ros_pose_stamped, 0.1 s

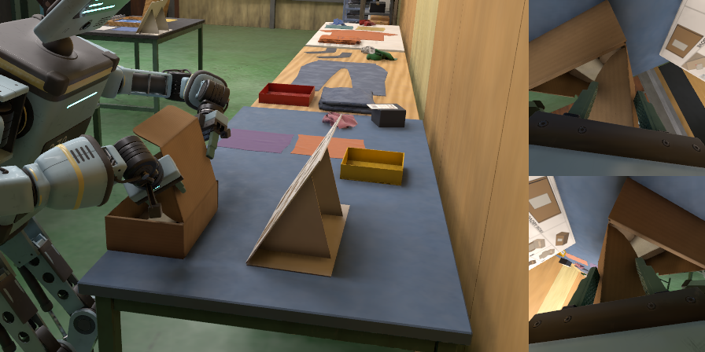R 428 -173 147, 8 76 -64, -81 -33 -49, 58. L 437 94 151, 2 -77 -64, 79 -38 49, 57. Base. Camera 813 -1401 662, -13 93 -34, 99 15 3
right_pose: {position: {x: 0.4277, y: -0.1733, z: 0.1470}, orientation: {x: -0.800, y: 0.426, z: 0.159, w: 0.392}}
right_gripper: {position: 0.0577}
left_pose: {position: {x: 0.4371, y: 0.0938, z: 0.1505}, orientation: {x: 0.811, y: 0.401, z: -0.177, w: 0.388}}
left_gripper: {position: 0.0573}
base: {forward: 0.0000, left: 0.0000, turn_left: 0.000}

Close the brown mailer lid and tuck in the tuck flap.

right_pose: {position: {x: 0.4220, y: -0.1723, z: 0.1430}, orientation: {x: -0.797, y: 0.433, z: 0.172, w: 0.385}}
right_gripper: {position: 0.0574}
left_pose: {position: {x: 0.4323, y: 0.0938, z: 0.1465}, orientation: {x: 0.808, y: 0.406, z: -0.188, w: 0.383}}
left_gripper: {position: 0.0570}
base: {forward: 0.0000, left: 0.0001, turn_left: 0.000}
